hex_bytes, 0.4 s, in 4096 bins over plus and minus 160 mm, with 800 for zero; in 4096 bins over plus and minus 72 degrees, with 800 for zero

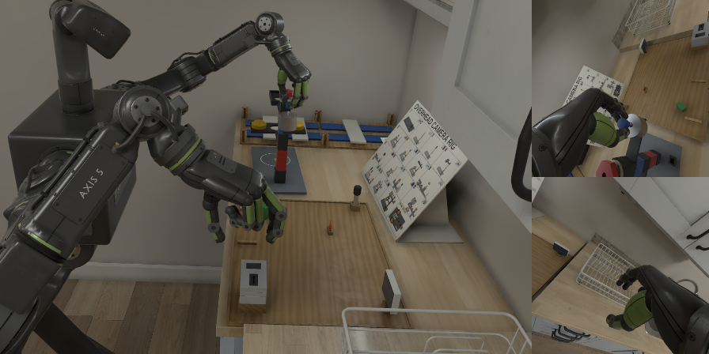R -7 414 623, 17 99 -1, 98 -17 -7, 59, tips 15 10 124, 24 84 125, 6 84 125, -10 41 66, -21 39 60. L 94 479 1379, 0 100 4, -75 -3 66, 13, tips 14 -29 124, 24 -57 125, 6 -59 125, -10 -43 56, -22 -41 51. Base. Camera 1667, 3 46 89, 100 -5 0

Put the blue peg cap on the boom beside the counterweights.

8007FC7FE80080080060D800800800800800800800800800800800800800800800819800801800800800FF6800800800800800800800800800800800800800800800800800800
